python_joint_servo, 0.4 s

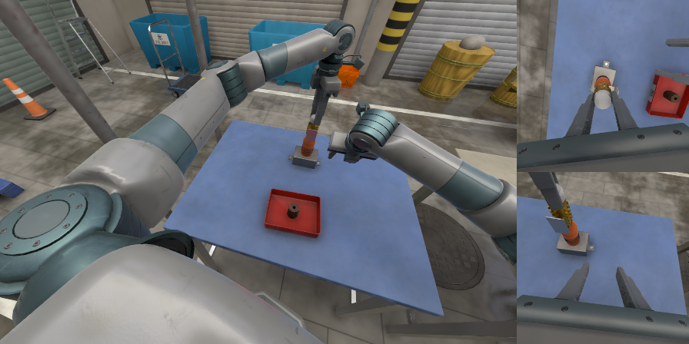R joints 73 13 -75 105 -135 93 68, 663 57 183, 53 14 -84, 27 -96 0, 58. L joints 86 24 -72 65 -101 103 167, 754 200 234, 0 0 -100, -79 -61 0, 36. Torso joints 686. Base. Camera 121 43 647, 54 36 -76, 55 -84 0
right.servo_j([1.274, 0.234, -1.311, 1.836, -2.362, 1.619, 1.178])
right.gripper.move(0.058)
left.servo_j([1.500, 0.415, -1.249, 1.136, -1.761, 1.804, 2.912])
left.gripper.move(0.036)
torso.move(0.686)
base.move(0.000, 0.000, 0.000)

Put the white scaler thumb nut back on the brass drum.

right.servo_j([1.274, 0.233, -1.311, 1.833, -2.361, 1.617, 1.177])
left.servo_j([1.505, 0.416, -1.265, 1.132, -1.749, 1.793, 2.610])
left.gripper.move(0.000)
